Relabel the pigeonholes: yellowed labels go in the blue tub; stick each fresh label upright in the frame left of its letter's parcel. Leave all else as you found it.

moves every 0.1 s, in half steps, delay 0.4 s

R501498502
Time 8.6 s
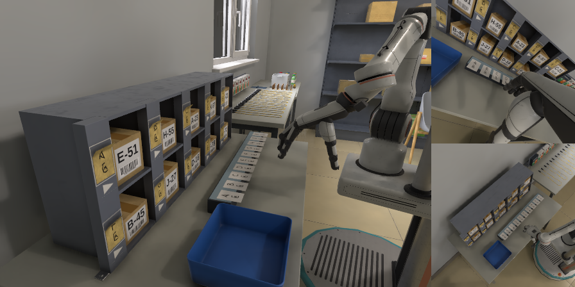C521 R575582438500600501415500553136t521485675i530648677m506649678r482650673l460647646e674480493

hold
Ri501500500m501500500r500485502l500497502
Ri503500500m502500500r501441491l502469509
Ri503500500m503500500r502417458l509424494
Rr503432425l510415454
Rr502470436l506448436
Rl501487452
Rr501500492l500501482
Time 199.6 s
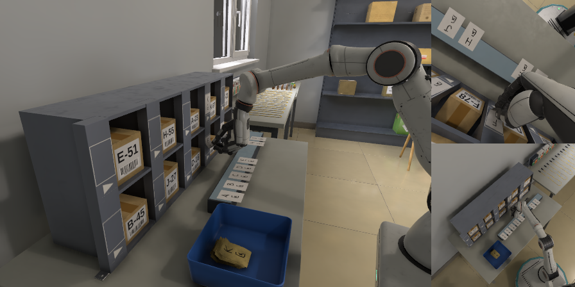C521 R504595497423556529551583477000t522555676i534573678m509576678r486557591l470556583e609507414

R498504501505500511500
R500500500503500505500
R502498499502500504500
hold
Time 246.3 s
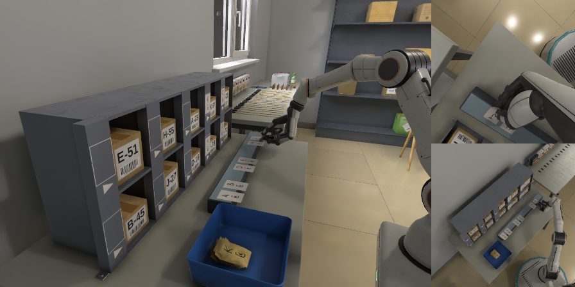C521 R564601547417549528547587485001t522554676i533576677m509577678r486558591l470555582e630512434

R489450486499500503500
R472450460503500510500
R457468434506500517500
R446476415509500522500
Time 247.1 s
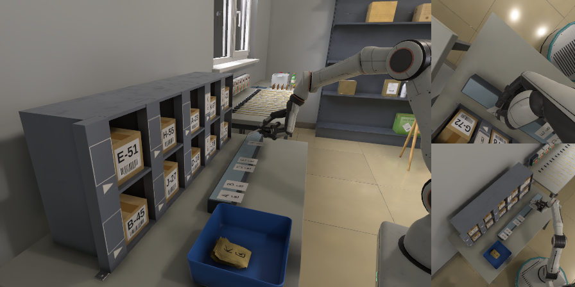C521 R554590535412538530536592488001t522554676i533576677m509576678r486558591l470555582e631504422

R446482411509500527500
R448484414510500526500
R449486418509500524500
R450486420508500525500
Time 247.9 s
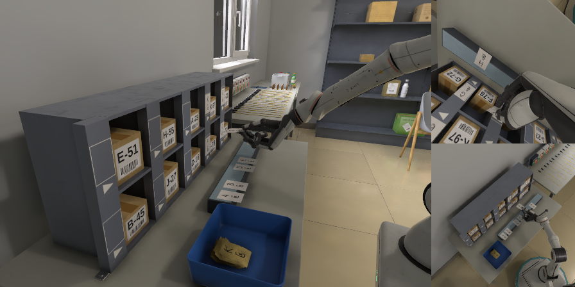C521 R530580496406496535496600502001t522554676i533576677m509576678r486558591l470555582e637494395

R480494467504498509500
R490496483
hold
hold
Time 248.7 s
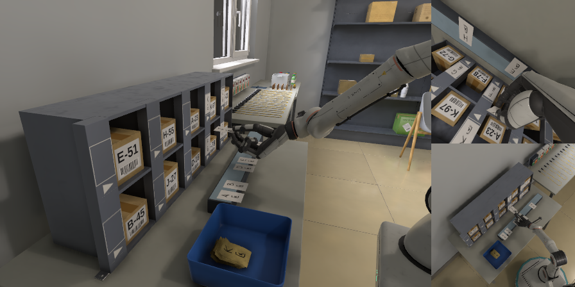C521 R521577481408480534481598507001t522554676i533576677m509576678r486558591l470555582e637493391

hold
hold
hold
B500502500
B498509500
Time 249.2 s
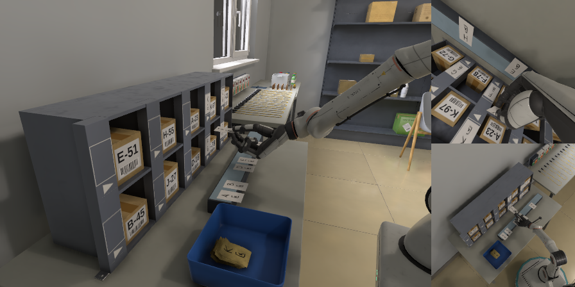C521 R521577482408480534481598507001t522554676i533576677m509576678r486558591l470555582e637493391

B496519500
B494530500
B492539500
B490547500
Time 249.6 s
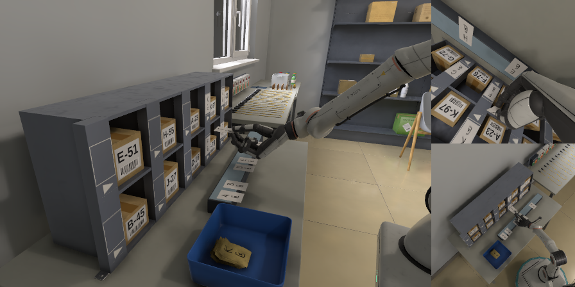C521 R521577481408480534481598507001t522554676i533576677m509576678r486558591l470555582e636493390

B488554500
B487560500
B487563500
B487564500
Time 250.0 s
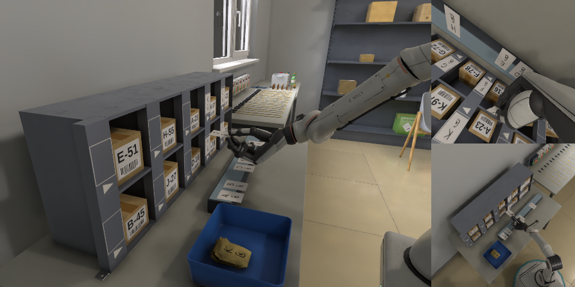C521 R515577465408480533481598507001t522554676i533576677m509576678r486558591l470555582e631493375

B487563500
B486562500
B488557500
B489554500
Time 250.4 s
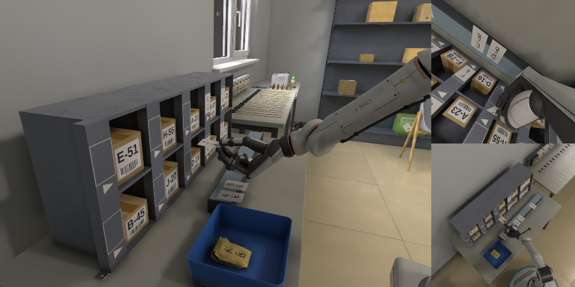C521 R505577438408480534481598507001t522554676i533576677m509576678r486558591l470555582e621493348

B490547500
B492537500
B494529500
B496519500
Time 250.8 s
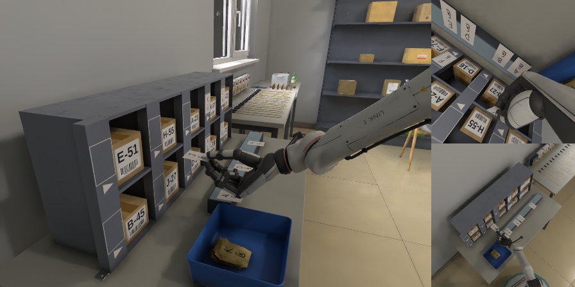C521 R496577413408480534481598507001t522554676i533576677m509576678r486558591l470555582e612493323

B498509500
hold
hold
hold
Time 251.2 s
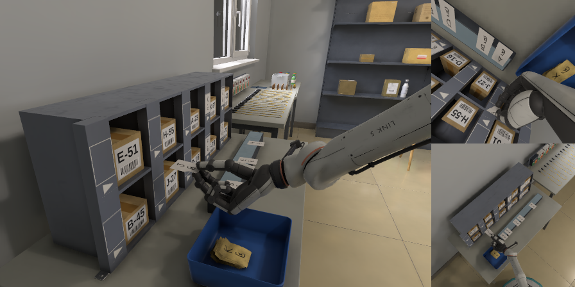C521 R492577400408480534481598507001t522554676i533576677m509576678r486558591l470555582e608493310

hold
R487498502
R476498505
R471500505
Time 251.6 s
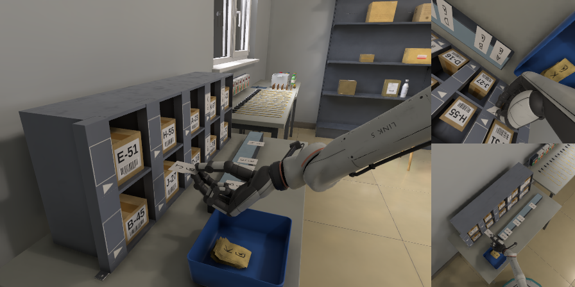C521 R492577400408480534481598507001t522554676i533576677m509576678r486558591l470555582e607493310

R478500504
R487498502
hold
hold
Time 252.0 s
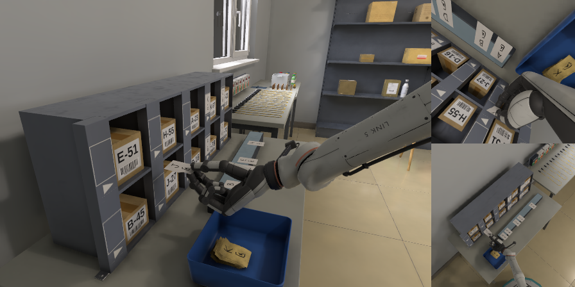C521 R487577401408480534481598507001t522554676i533576677m509576678r486558591l470555582e605493312

hold
R500498500
R498498501499500503500
R494500505500500509500
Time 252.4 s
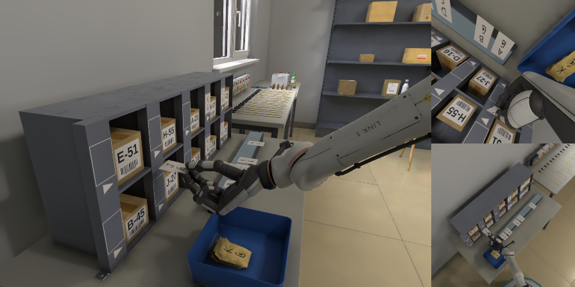C521 R485577401408480534481598507001t522554676i533576677m509576678r486558591l470555582e604494312

R489502510502500517500
R487504511501502521500
R488502512501502520500
R488506508498500505500
R489510505495500494500
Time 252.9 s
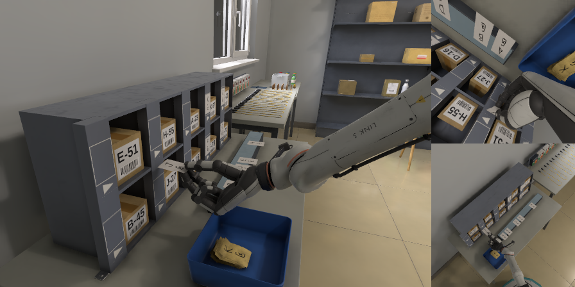C521 R484577402410473534474596507001t522554676i533576677m509576678r486558591l470555582e602495315

R492514502491500482500
R495514503491500476500
R496510502491500476500
R496512502491500478500
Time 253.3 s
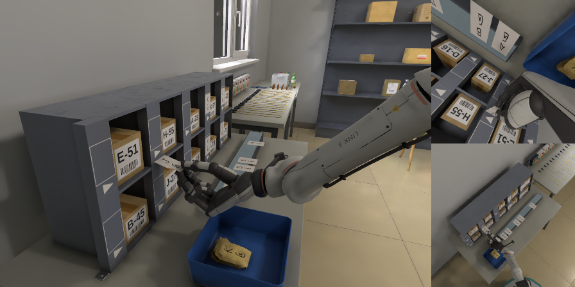C521 R481578404412469535469595506001t522554676i533576677m509576678r486558591l470555582e598496319

R496510502492500479500
R496508502492500479500
R496506502490500480500
R496506502491500482500
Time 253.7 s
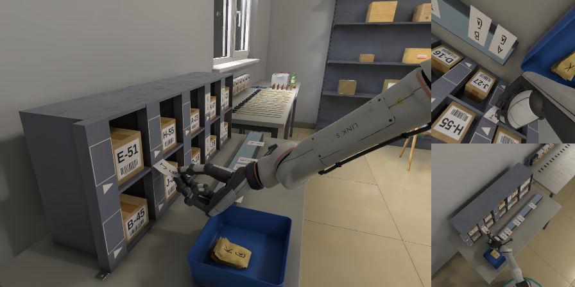C521 R479583405408488536487599499001t522554676i533576677m509576678r486558591l470555582e599496317

R498508501493502481500
R497508499493500481500
R496506500490500480500
R496508502490500478500
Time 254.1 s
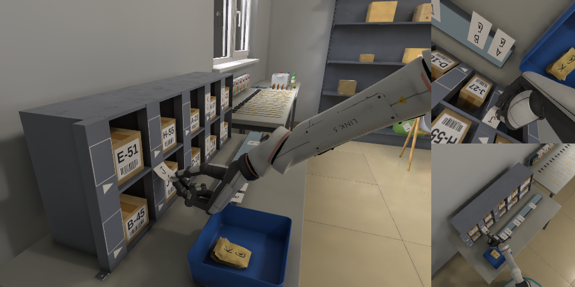C521 R478586405407504536502600494001t522554676i533576677m509576678r486558591l470555582e598496317

R496506502491500478500
R496504502492500479500
R496504502492502479500
R496504500490500480500
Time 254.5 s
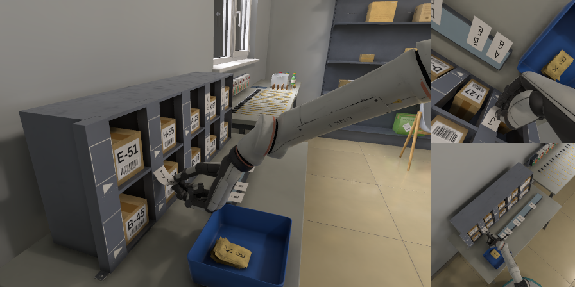C521 R477589405409521535518598488001t522554676i533576677m509576678r486558591l470555582e596496318

R494502501491500478500
R495502503489500472500
R488502503489500472500
R483502506491500478500
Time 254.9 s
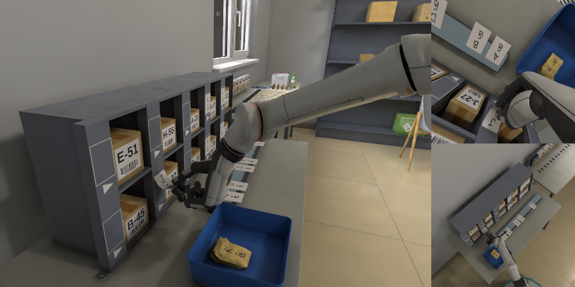C521 R477591406414537534533593482001t522554676i533576677m509576678r486558591l470555582e592498321

R479506508
R481508507501500502500
R484514503505500515500
R487516502509500524500
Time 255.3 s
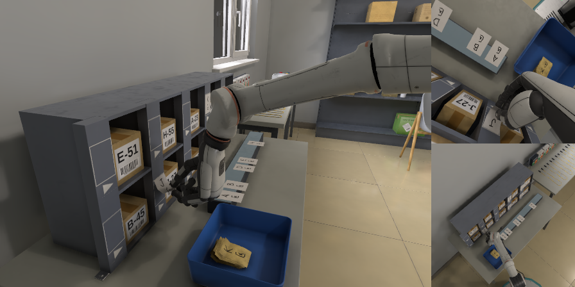C521 R475592407423556531551583476001t522554676i533576677m509576678r486558591l470555582e583503327

R492518502511500528500
R496514500510500526500
R498510501508500521500
R503504501505500511500
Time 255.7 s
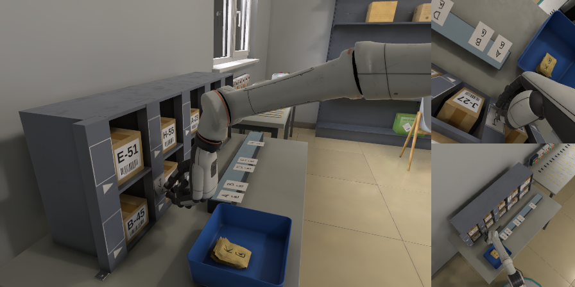C521 R471595408419549532544587478001t522554676i533576677m509576678r486558591l470555582e582504327

Rt499500501i500499501m500498500r500499503l500500502
Rt499503501i500497501m500497500
hold
Rt500501500m500499500
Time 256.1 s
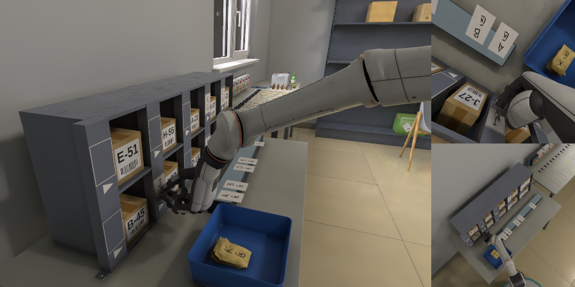C521 R469598409413535535531594483001t522554676i533576677m509576678r486558591l470555582e585502326

Rm500499499r500501499l500500499
R498498501i500500499r500501498
R496498500
R496498500r500500498l501500499
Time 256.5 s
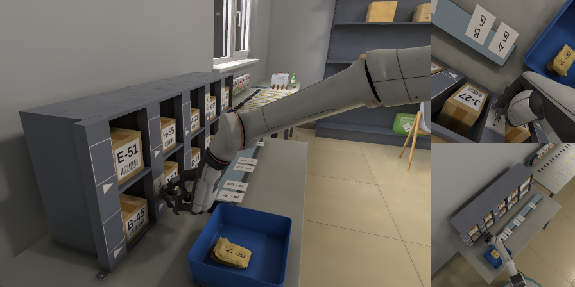C521 R469597409413535535531594483000t521555677i533574679m509575678r486557594l470555584e585502326

R496498502
R495498503
R502498499
hold
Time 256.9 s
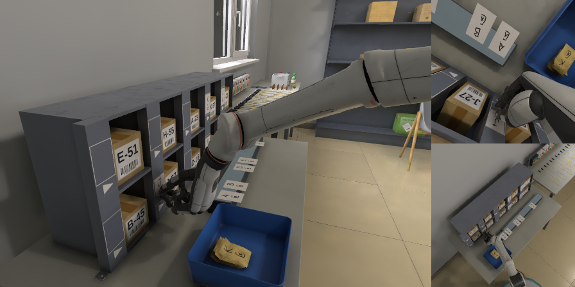C521 R468597409413535535531594483000t521555677i533574678m509575678r486558592l470555583e585502326

hold
hold
hold
hold
